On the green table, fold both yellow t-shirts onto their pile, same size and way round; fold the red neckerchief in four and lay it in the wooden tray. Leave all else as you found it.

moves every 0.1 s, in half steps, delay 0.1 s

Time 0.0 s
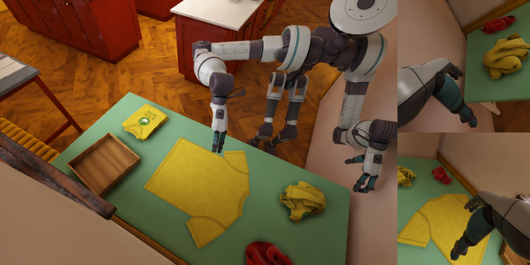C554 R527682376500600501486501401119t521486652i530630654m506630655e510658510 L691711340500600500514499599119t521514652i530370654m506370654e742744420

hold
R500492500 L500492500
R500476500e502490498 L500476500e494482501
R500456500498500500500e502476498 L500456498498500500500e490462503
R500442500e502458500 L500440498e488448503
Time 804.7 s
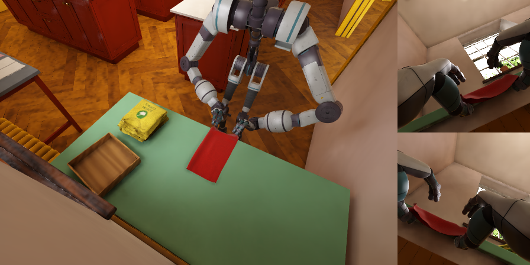C554 R533738435474514405497401487072t521512653i530604654m506604655e488727583 L563738418432514428510599510072t521488653i530396654m506395655e683686423

R503488508 L505488508
R503488508 L505488508
R505488506 L503488506
R505488506 L503488506
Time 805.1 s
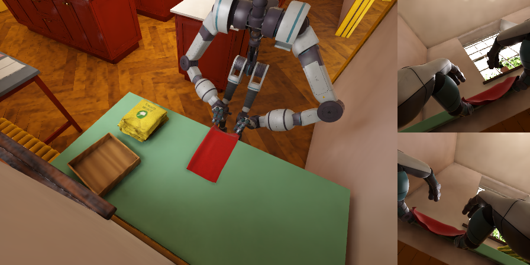C554 R534736436473514405497401487072t521512653i530604654m506604655e488727585 L563736420432514428509599510072t521488653i530396654m506395655e685685423

R502490504 L502488504
R502490504 L502490504
R502490502 L502490502
R502490502 L500490502
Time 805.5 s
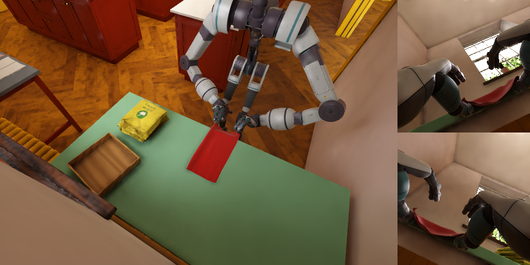C554 R535734437473514405497401487072t521512653i530604654m506604655e488726585 L564733421432514428509599510072t521488653i530396654m506395655e686684423

R500492502
hold
hold
hold
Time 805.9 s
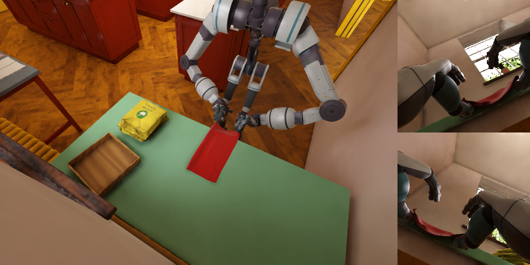C554 R535732437473514405497401487072t521512653i530604654m506604655e487726586 L564732421432514428509599510072t521488653i530396654m506395655e686683423

R500502500t500504500i500496500m500496500 L502502500t500497500i500504500m500504500
R500504500502500500500t500505500i500494500m500495500 L502504502t500495500i500505500m500505500
R500506500t500505500m500495500 L502506502502500498500i500505500m500505500
R500506500t500504500i500495500m500495500 L500506500t500496500i500505500m500505500
R500506502t500504500i500495500m500495500 L500506500t500496500i500505500m500505500
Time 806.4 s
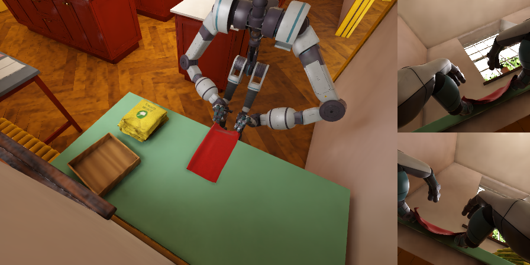C554 R535733437474515405496401486061t522517653i530598654m506599655e487726586 L564733421432515428510599511062t521483653i530402655m506401655e686683423

R500504502502500500500t500504500i500495500m500495500 L500506500t500496500i500505500m500505500
R500504500t500504500i500496500m500495500 L500506500502502500500t500496500i500505500m500505500
R500504500t500504500i500496500m500495500 L500504500502502498500t500496500i500505500m500505500
R502506500502500498500t500504500i500496500m500495500 L500506500502500498500t500496500i500505500m500505500
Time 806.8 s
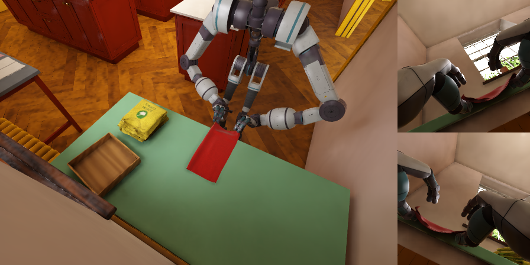C554 R535734437474515405496401485051t522521653i530592654m506592655e488726586 L564734421432516429511599512051t522479653i530408655m506407655e686684423

R502506502t500504500i500496500m500495500 L502506500t500496500i500505500m500505500
R500506502t500504500i500496500m500495500 L502506502t500496500i500505500m500505500
R500506500502500500500t500504500i500496500m500495500 L502504502502500498500t500496500i500505500m499505500
R500504500t500504500i500496500m500495500 L500506500t500496500i500505500m499505500
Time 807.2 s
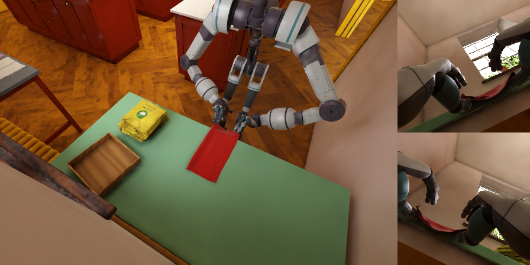C554 R535736438474517405496401484040t522526653i530587654m506586655e488726586 L564736421432517428512599512040t522474653i530414655m506413655e686684423

R500504500t500504500i500496500m500495500 L500506500t500495500i500505500m500505500
R500506502t499504500i500497500m500495500 L500506500t500495500i500505500m500505500
R500506500502500500500t499504500i500496500m500495500 L500504500t500495500i500505500m500506500
R500504500t500504500m500495500 L500504500502500498500t499495500i500505500m500505500
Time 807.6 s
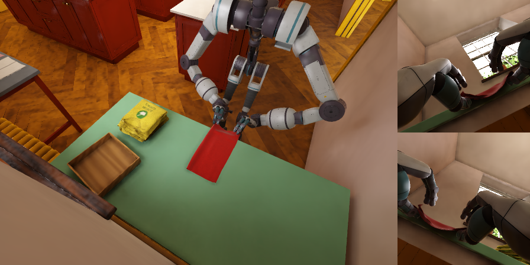C554 R535737438474518405495402483031t521530653i530583654m506580655e488726587 L564737421432518429512598513029t522469653i530420655m506420655e686684423

R500504500t500504500i500496500m500495500 L500506502t499495500i500505500m500506500
R500506502502500500500t500505500i500496500m500495500 L502506502t500495500i500505500m500506500
R500506502t500505500m500495500 L502506500t500495500i500505500m500506500
R500504500t500505500i500496500m500495500 L500506500502500500500t500495500i500505500m500506500
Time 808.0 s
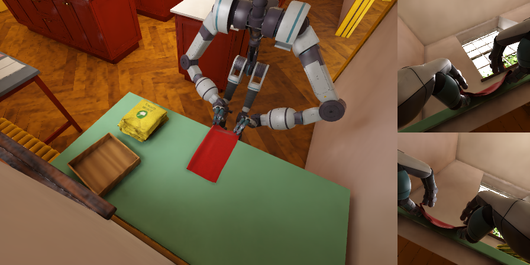C554 R535738438474519405495402482020t521536653i530578654m506574655e488726587 L565738421432519429513598514016t521463653i530426655m506427655e686684424

R500504500502500500500t500505500i500496500m500495500 L500506500t500495500i500505500m500506500
R502506500t500505500i500496500m500495500 L500506500502500498500t500495500i500505500m500506500e495498494
R500506502t500505500i500496500m500494500 L502504500t500495500i500506500m500506500
R500506500502500500500t500505500i500496500m500494500 L500504500t500494500i500506500m500506500
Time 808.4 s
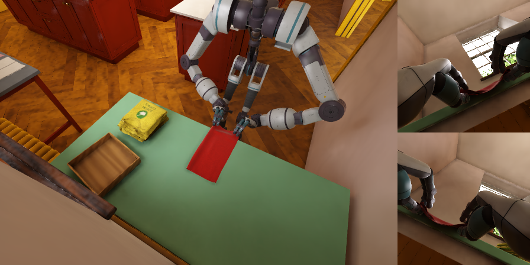C554 R535739438474520406495402481009t522541653i530574654m506568655e488727587 L565739421433520429514598515003t522457653i530432655m506434655e686684423

R500504500t500505500i500496500m500494500 L500504500t500494500i500506500m500506500
Rt500505500i500496500m500495499 L500504500t500494500i500505499m500504499
Rt500505500i500496500 Lt500493499
Rt500505500i500496500 Lt500492498i500506498m500503498
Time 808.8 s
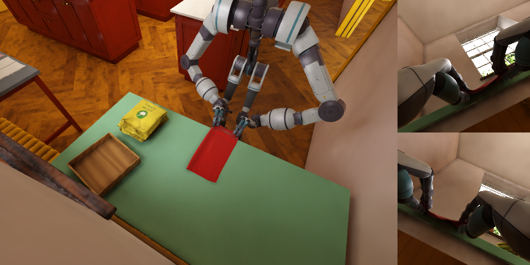C554 R535740438474521406495402480000t522546654i530569655m506562655e488727587 L565740422433520429514598515000t521456655i530437655m505438655e686685423

Rt500506500i500495500m500498500 Lt501484495i499510496m501505497
Rt500507499i500495500 Lt502477492i499514494m501508496
Rt499503499i500493500 Lt502476491i499515494
Rt500506498i500495499
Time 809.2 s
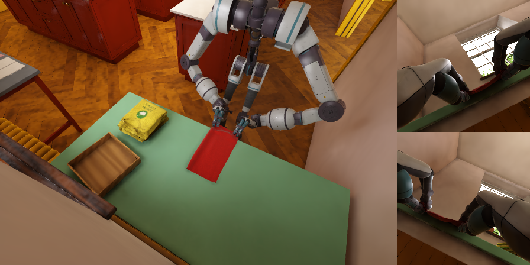C554 R535740438474521406495402480000t522547655i530567656m506562655e488727587 L565740422433520429514598515000t521456655i530438655m506439655e686685423

Rt500513496i499492497m500496498
Rt501521493i499489495m501494496
Rt502527491i499487494m501492496
Ri499487494
Ri499488494m500494497
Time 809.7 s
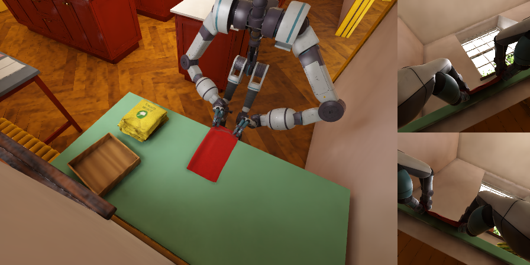C554 R535740438474521406495402480000t521546655i530564655m506560655e488727587 L565740422433520429514598515000t521456654i531439654m506439655e686685423

Ri499487494
hold
hold
hold
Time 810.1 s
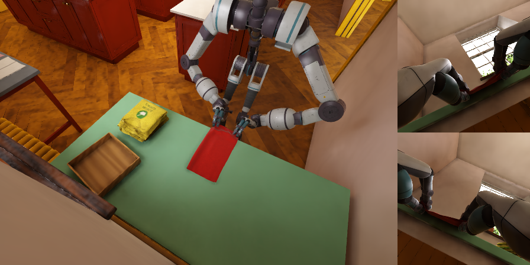C554 R535740438474521406495402480000t521550654i529568656m505561655e488727587 L565740422433520429514598515000t521456654i531439654m506439655e686685423

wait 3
R498490498504500498500 L498490498504502498500
R498480496508500495500 L497480494508502495500
R495466492511500493500 L495466490511500493500
R493462491513500493500 L495460490515500491500
R491456489515500491500 L493454487517500490500
